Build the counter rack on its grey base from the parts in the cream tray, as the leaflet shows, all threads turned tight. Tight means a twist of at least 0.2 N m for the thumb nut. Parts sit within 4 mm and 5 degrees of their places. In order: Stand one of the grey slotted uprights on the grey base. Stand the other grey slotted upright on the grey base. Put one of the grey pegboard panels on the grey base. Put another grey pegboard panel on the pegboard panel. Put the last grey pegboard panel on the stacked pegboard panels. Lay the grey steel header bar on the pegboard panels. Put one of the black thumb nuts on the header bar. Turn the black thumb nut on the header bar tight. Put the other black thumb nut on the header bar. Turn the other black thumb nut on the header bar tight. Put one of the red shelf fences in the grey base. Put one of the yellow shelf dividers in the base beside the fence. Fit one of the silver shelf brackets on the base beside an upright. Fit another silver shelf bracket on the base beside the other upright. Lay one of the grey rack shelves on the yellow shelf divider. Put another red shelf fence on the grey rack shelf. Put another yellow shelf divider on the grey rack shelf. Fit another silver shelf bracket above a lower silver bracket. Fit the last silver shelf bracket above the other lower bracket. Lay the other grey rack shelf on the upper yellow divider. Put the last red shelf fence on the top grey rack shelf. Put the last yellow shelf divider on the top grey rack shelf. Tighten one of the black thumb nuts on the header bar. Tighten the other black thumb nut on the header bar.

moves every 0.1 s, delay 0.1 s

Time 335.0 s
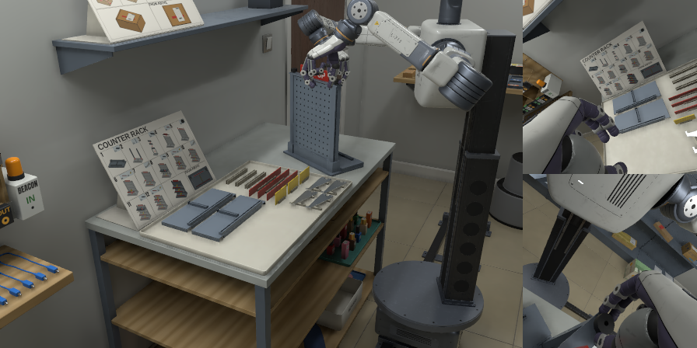C524 R568606706500600500584500446020t514527625i524563626m507562626r490540566l479539559e584576782 L542584602500600500597500476033t515477625i524430625m506429625r490460566l479461559e627578561

R500501501500553500500t504523492i498491496m499492495e521492545
R501500501499559500500t504521493m499492496r500500497
R502500501499561500500t504521493i498489497m500491496r500500497l501501498
R502499499499556500500l501501498e526472534
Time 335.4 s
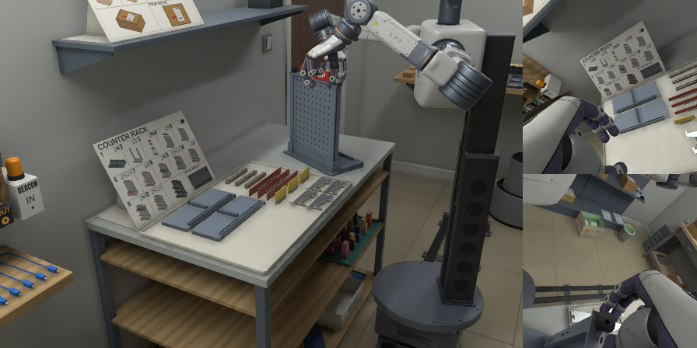C524 R568606707500600501529501404017t514530624i524564625m506562625r490540563l478540556e591574797 L542584602500600500597500476033t515477625i524430625m506429625r490460566l479461559e627578561

R501499499499553500500r500500497l501501498
R501500498500549501500e519458512
R501500499500548501500r500501497l500500498
R501500499500548500500
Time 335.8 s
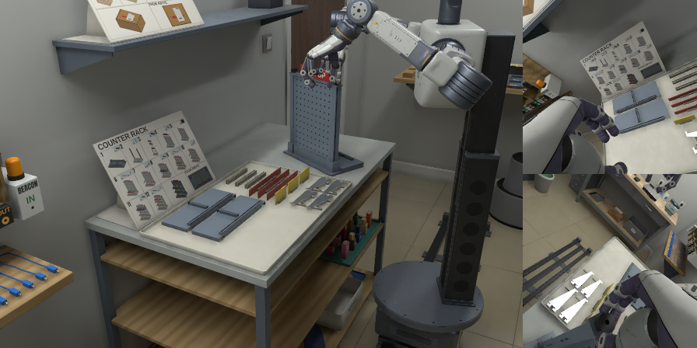C524 R568606706500600500460500408017t514530624i524563626m507562625r490540560l479541554e600562807 L542584602500600500597500476033t515477625i524430625m506429625r490460566l479461559e627578561

R501500499500548500500t505520493r500501498l500500498e498476485
R500500499501548500500e487490478
R500500498501552500500
R500500498501556500500r500501499l500501499
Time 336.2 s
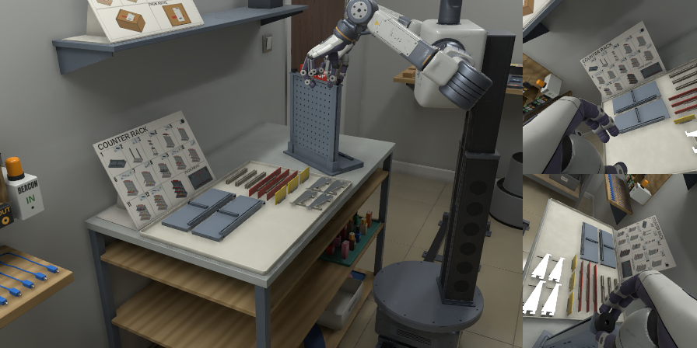C524 R568606707501600500413501452017t514530624i524563626m507562625r490541557l479541552e601552803 L542584602500600500597500476033t515477625i524430625m506429625r490460566l479461559e627578561

R500500498501554501500
R500500498501546501500e488477454
R501500499501532501500i498488496r499501499e496478465
hold
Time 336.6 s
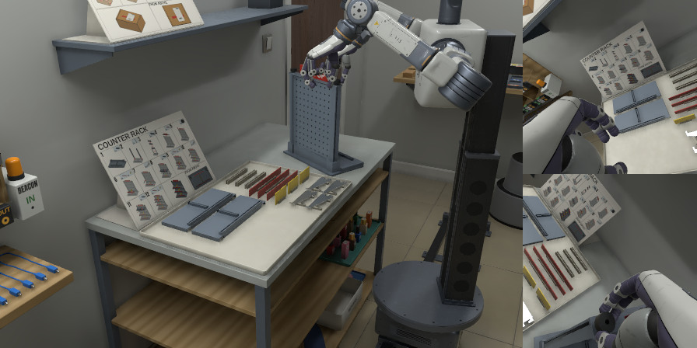C524 R568606706500600499401500516017t514530624i524563626m507562625r490542556l478542551e594545787 L542584602500600500597500476033t515477625i524430625m506429625r490460566l479461559e627578561

R501500500502505500500
hold
hold
R500500499500499499500t504516495i499490497m499492497r500501500
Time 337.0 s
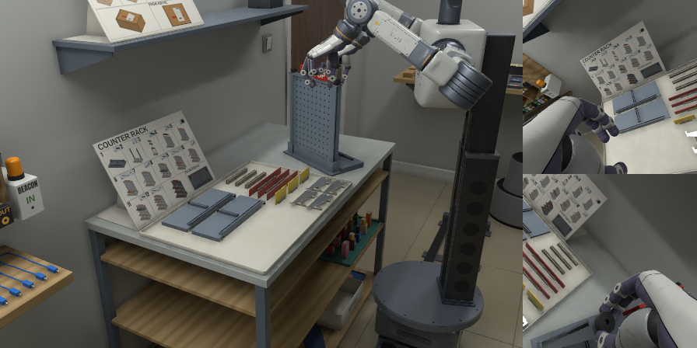C524 R568606706500600500403500524017t515530624i524563626m507562625r490542556l478542551e594541782 L542584602500600500597500476033t515477625i524430625m506429625r490460566l479461559e627578561

R500500499500497499500t502506499i500496499m500497499
R500500500500488500500t500499500i500501500m500501500r500499500
R501500500500478500500t500497500i499503500m500503500r500499500
R501500500500464500500t499496500i499505500m500505500
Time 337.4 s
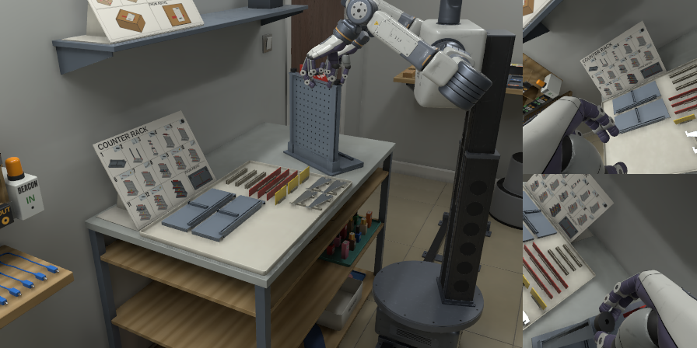C524 R568606706500600500401500514020t515529624i524565626m506563625r490542556l478542551e595542784 L542584602500600500597500476033t515477625i524430625m506429625r490460566l479461559e627578561

R500500500500454499500t500495500i500505500m500506500r500498502l500499501e512521543
R500500500500448500500t500497500i500503499m500506500r500499506l501498505
R500500501499447500500i500501499m500503500r500500505l500499504
R500500501499448500500i500499500m500501500r500500503l500499503
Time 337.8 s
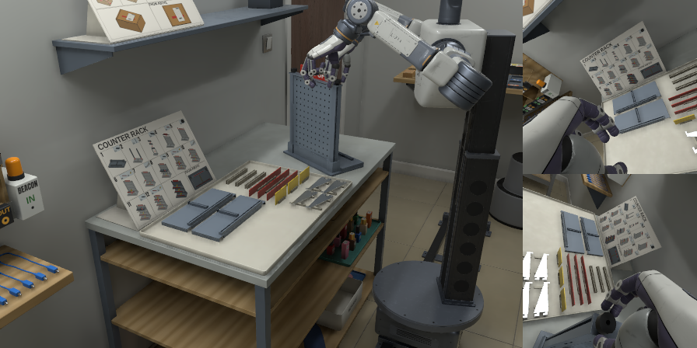C524 R569606706501600501411501454030t515524624i524570625m506570625r490540560l478540554e598549798 L542584602500600500597500476033t515477625i524430625m506429625r490460566l479461559e627578561

R499500501499451500500m500499500r500500502l501498503
R498500500500452500500r500500502l501499503
R498500500500451500500r500500502e490539500
R499500500500449500500r500500502l500500502
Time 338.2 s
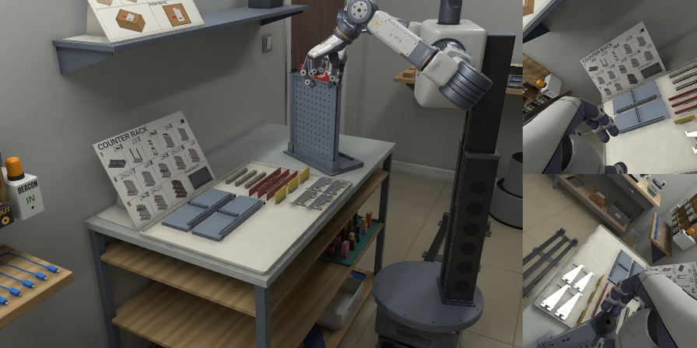C524 R568606706500600501459501409030t515524624i524569626m506570625r490541563l479539558e601561807 L542584602500600500597500476033t515477625i524430625m506429625r490460566l479461559e627578561

R500501500499448500500r500500502
R499500500499447500500r500500502l500500501
R499500499500446500500
R500500499500445500500e476510458
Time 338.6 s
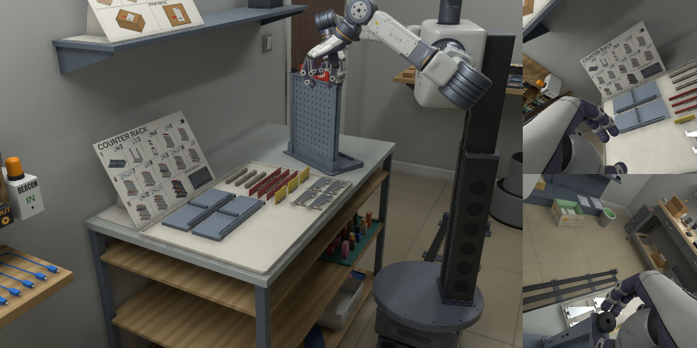C524 R568606707501600500527500404030t515524624i524569626m506570625r490541565l478539559e594575802 L542584602500600500597500476033t515477625i524430625m506429625r490460566l479461559e627578561

R500500499500445500500e479500457
R500500499500451500500
R500500500500461500500e487495466
R500500500500475501500
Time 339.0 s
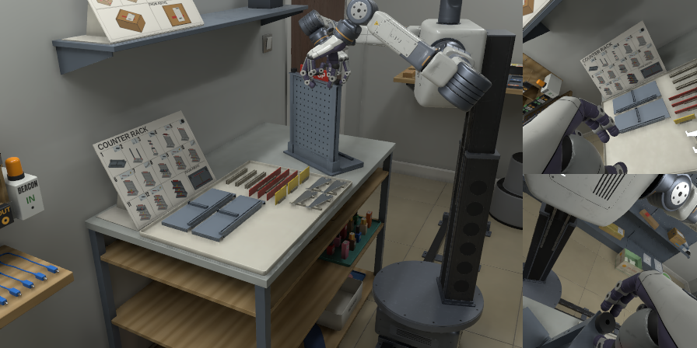C524 R568606706501600500583499444030t515524624i524569626m506570625r490541566l478539559e586577786 L542584602500600500597500476033t515477625i524430625m506429625r490460566l479461559e627578561

R500500501501488501500
hold
hold
hold
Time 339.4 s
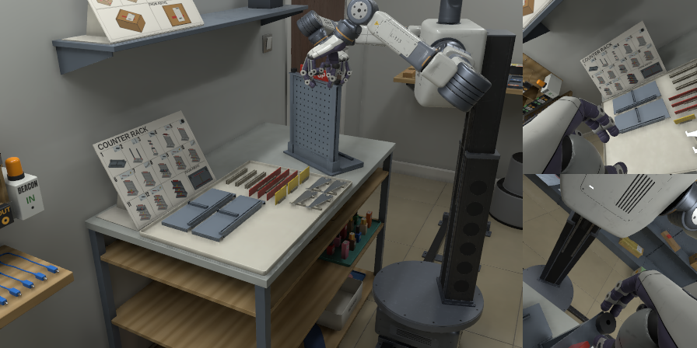C524 R568606706500600500591500458030t515524624i524569626m506570625r490541566l478539559e584576780 L542584602500600500597500476033t515477625i524430625m506429625r490460566l479461559e627578561

R500500499500501500500t500505500i500494500m500495500
R500500499500502500500
R500500500500503500500i500494500m500495500
R500500501500504500500t500499500i500496500m500495500
R500500501500513500500i500499499m500498500
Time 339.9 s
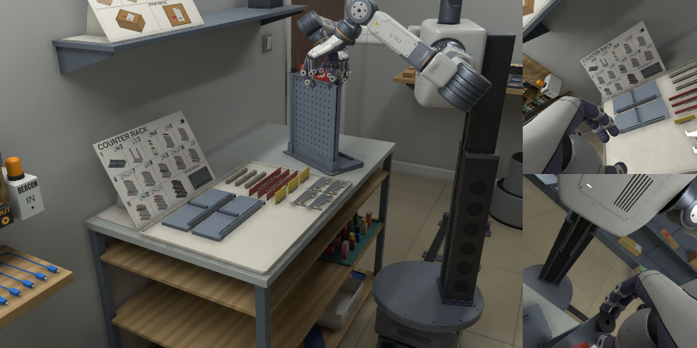C524 R568606706500600500590500456022t515528624i524564626m506565625r490541566l478539559e584576780 L542584602500600500597500476033t515477625i524430625m506429625r490460566l479461559e627578561

R500500500500525500500t501508498i499496499m500498499r500500499
R500501501500541500500t502517496i499494498m500496498r500500497l501501498e514497535
R500500501500553500500t503522493i499490497m499492496
R501500501499559501500t503520494r500500497l501501497e526487548
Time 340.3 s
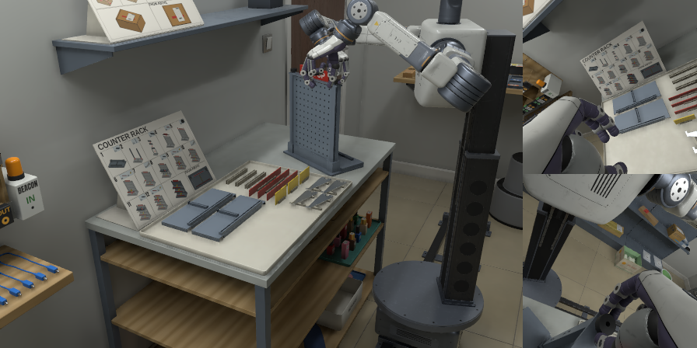C524 R568606706500600501571500430019t514528624i523562625m506564625r490541565l479539559e587576788 L542584602500600500597500476033t515477625i524430625m506429625r490460566l479461559e627578561

R501500500499560501500i498490497m500490496r500500497
R501500500499557500500l500500498e526471533
R500500499499552500500r500500497l500500498
R500500500500550500500t503519494l500500498e519459512
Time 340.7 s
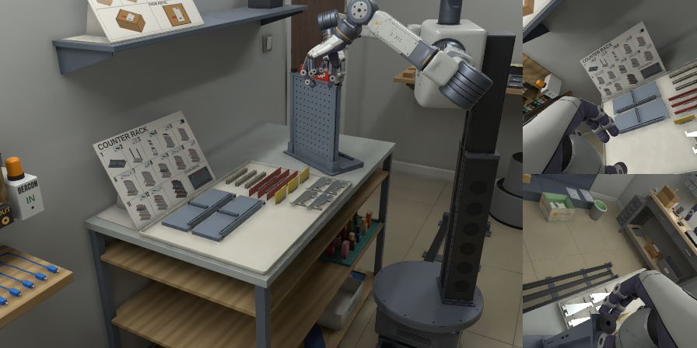C524 R568606706501600500492501400018t514530624i524561625m507564625r490541561l479540555e599565806 L542584602500600500597500476033t515477625i524430625m506429625r490460566l479461559e627578561

R501500500500548500500
R501500500500548500500r500501497l500501498
R500500499500548500500e498476485
R500500499500549500500e488490479
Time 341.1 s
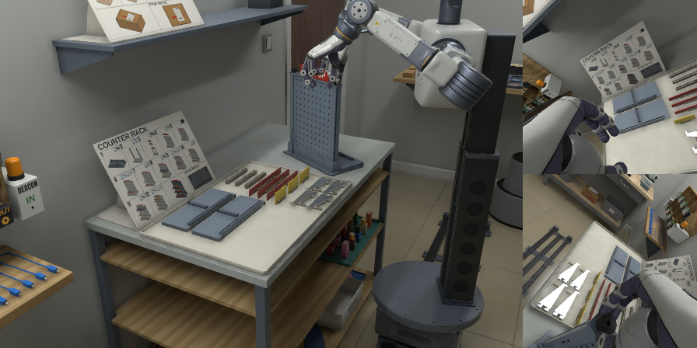C524 R568606706500600500439501421018t514530624i523561625m507564625r490541559l479540553e602554806 L542584602500600500597500476033t515477625i524430625m506429625r490460566l479461559e627578561

R500500499500552500500r500501499l500501498
R500500499500556500500
R500500499501555500500
R500500498501546500500e487479454
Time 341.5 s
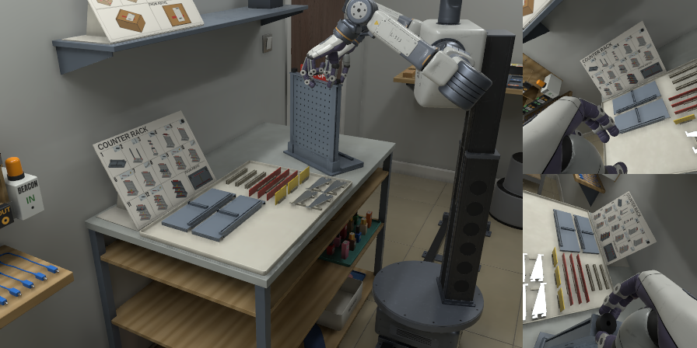C524 R568606706501600499403500478018t514530624i523561625m507564625r490542556l478542551e597548796 L542584602500600500597500476033t515477625i524430625m506429625r490460566l479461559e627578561

R501500499501532500500e495480465
R501500500501516500500
hold
hold
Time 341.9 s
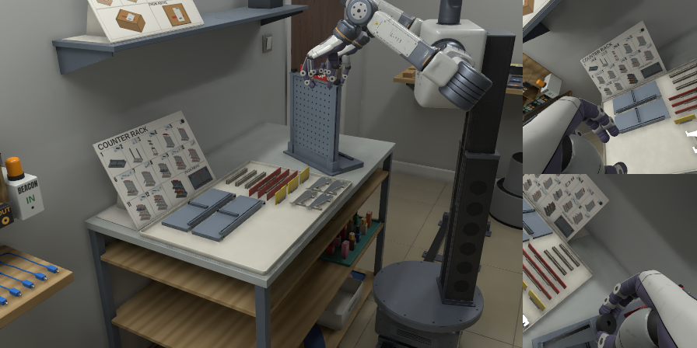C524 R568606706500600500403500524018t514530624i523561625m507564625r490542556l478542551e594541782 L542584602500600500597500476033t515477625i524430625m506429625r490460566l479461559e627578561

R500500500
Rt503516495i499491497m499492497r500501499
Rt501507499i500496499m500497499
R500500500500498499500t500499500i500501500m500501500r500499500
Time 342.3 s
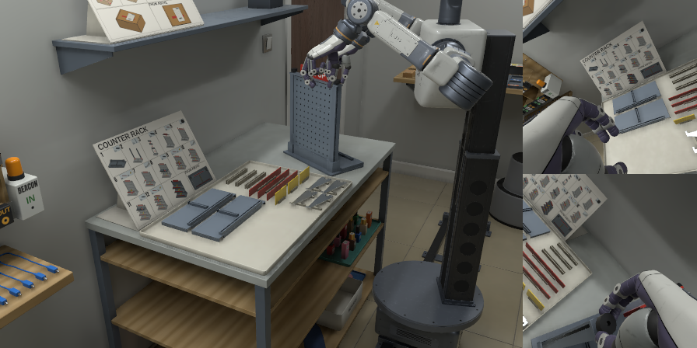C524 R568606706500600500403500524018t514529624i524561625m507564625r490542556l478542551e594541782 L542584602500600500597500476033t515477625i524430625m506429625r490460566l479461559e627578561

R500500500500490499500t500497500i499503500m500503500r500499501
R500500500500480500500t500496500i499505500m500505500
R501500500500467500500t500496500
R500501501500456500500t500498500i500505500m500502500r500500501l500499501e512519543
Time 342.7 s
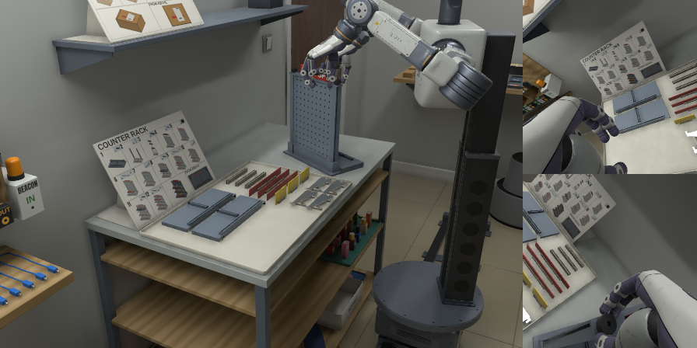C524 R568606706500600500401500512024t514526624i523565625m507567625r490542556l478542551e595542785 L542584602500600500597500476033t515477625i524430625m506429625r490460566l479461559e627578561

R500501502499448500500r500499504l500499503
R500500502499446500500t501500500l500499503
R500499501499448500500r500499507l501499506
R499499500499450500500l501499504
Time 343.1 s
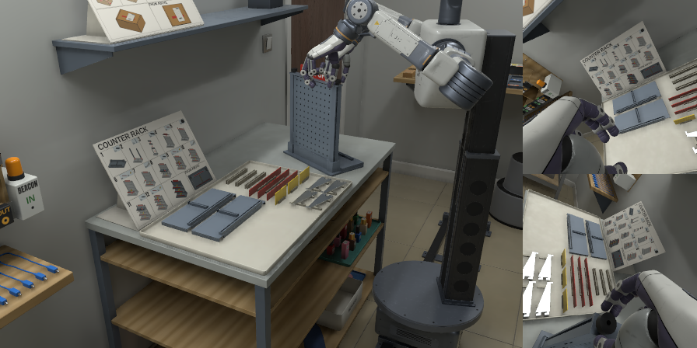C524 R569606706501600501414501449030t514524624i523569625m507569625r490541560l478541553e600552801 L542584602500600500597500476033t515477625i524430625m506429625r490460566l479461559e627577561

R498500499499452500500r500500504l500500503
R499500499499453500500l500500502e492537503
R499500500500452500500r500500501
R499501500500449500500
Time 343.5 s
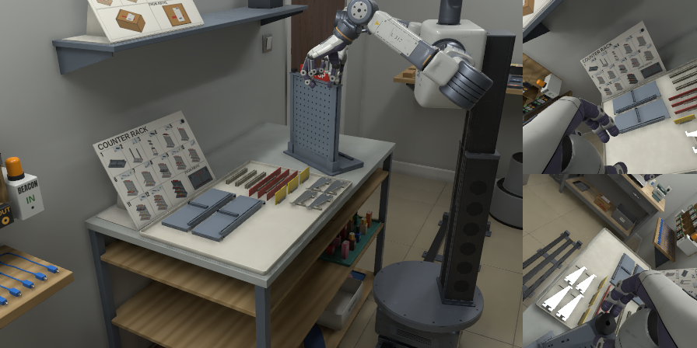C524 R568606706501600500462501407030t515524624i523569625m507569625r491541565l478540558e600564807 L542584602500600500597500476033t515477625i524430625m506429625r490460566l479461559e627578561

R499501500500447500500l500500501
R500500499499446500500
R500499499499445500500
R500500499500445500500e478506457
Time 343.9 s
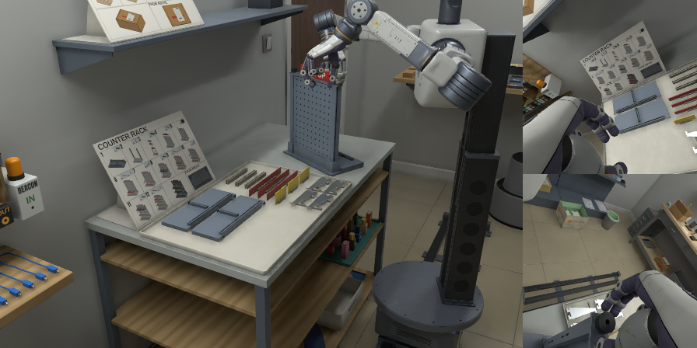C524 R568606706501600500531500405030t515524624i523569625m507569625r491540566l478540559e592576799 L542584602500600500597500476033t515477625i524430625m506429625r490460566l479461559e627578561

R500501500500449500500l501499500e482495459
R500500500500459500500
R500500500500471501500
R500500500501484501500
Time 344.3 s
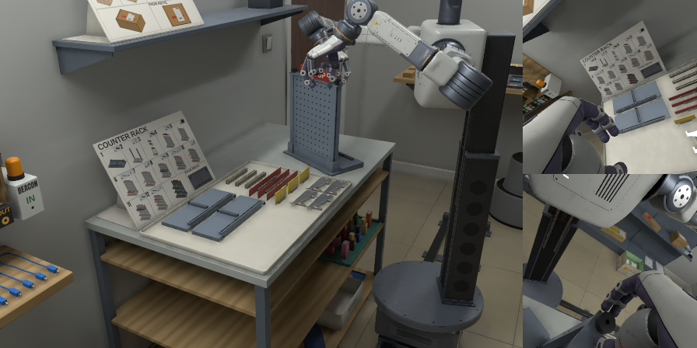C524 R568606706501600500584499445030t515524624i523569625m507569625r491540566l479539559e585576784 L542584602500600500597500476033t515477625i524430625m506429625r490460566l479461559e627577561

hold
hold
R500500500500500500500
Rt500502500i500497500m500498500
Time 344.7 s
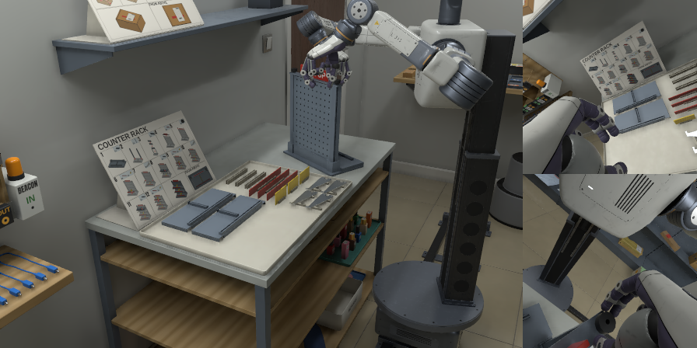C524 R568606706500600500591500458030t515524624i523569625m507569625r491540566l479539559e584576780 L542584602500600500597500476033t515477625i524430625m506429625r490460566l479461559e627577561

R500500500500501500500t500504500i500495500m500495500
R500500500500502500500t500504500i500495500
R500500500500503500500t500504500i500495500m500495500
R500500500500503500500t500504500m500495500
R500500500500510500500t500499500i500500499m500495500
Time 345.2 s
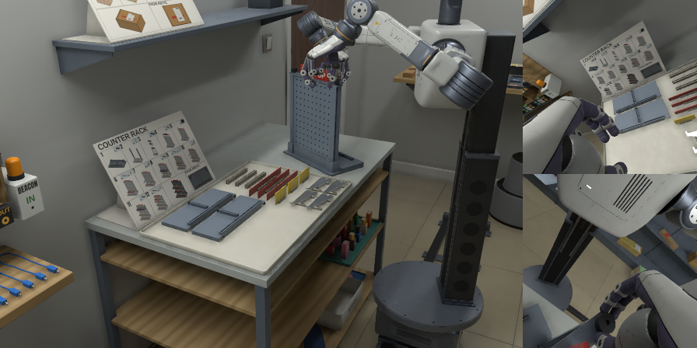C524 R568606706501600500590500456022t515528624i523565626m507564625r491540566l479539559e584576780 L542584602500600500597500476033t515477625i524430625m506429625r490460566l479461559e627577561

R500500500500520500500t501506499i500497499m499498499e506498518
R500500501500536500500t502514496i499493498m499496497r499500497l500501498
R500500502500550501500t502516495m499496497e519494543
R501500501500558501500t502516496i499492498m500495498r500500497l501500497
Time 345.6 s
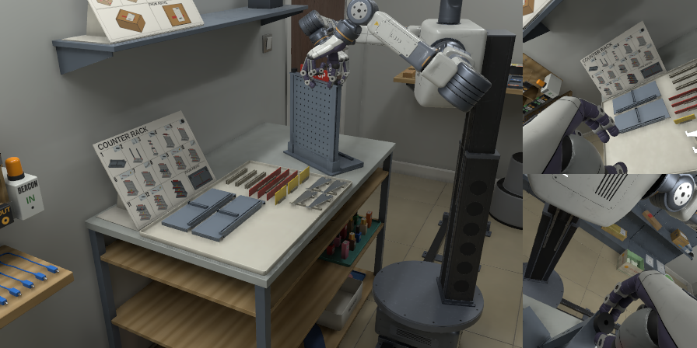C524 R568606706500600501575500434019t514528624i524563625m506562625r490540565l479539559e586576787 L542584602500600500597500476033t515477625i524430625m506429625r490460566l479461559e627579561

R501500501500561500500t503516495i499491497m500494498r500500497l501500498e527484545
R501500500499558500500t504518494i498489496m500493497l501500498e526475536
R501500499499554500500i498490497r500500497l500500498e524464525
R501500499500551501500l500500498
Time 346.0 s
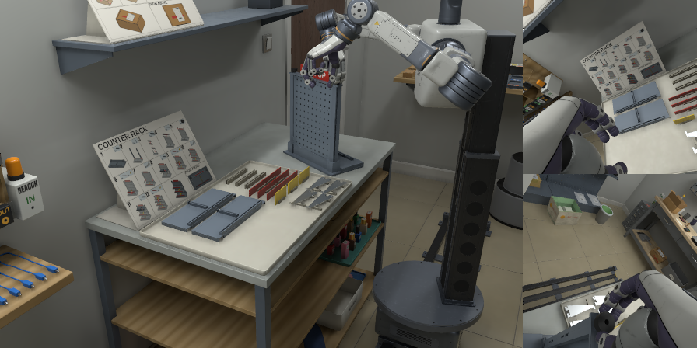C524 R568606707501600501506501400017t513530624i524563625m506562625r490540561l479540556e596570804 L542584602500600500597500476033t515477625i524430625m506429625r490460566l479461559e627578561

R501499499500548501500r500501497l500500498
R501499499500547501500
R501500499500548500500r500501498l500501498
R501500498500549500500e491484480
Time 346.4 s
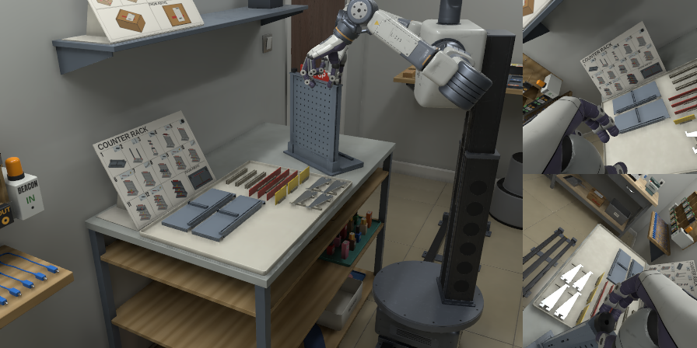C524 R568606707501600500443501418017t514530624i524563625m506561624r490541558l479540553e602556807 L542584602500600500597500476033t515477625i524430625m506429625r490460566l479461559e627578561

R500500498501551500500
R500500498501554500500i498489497r499501499l500501499
R500499498501556501500
R501499498502549501500
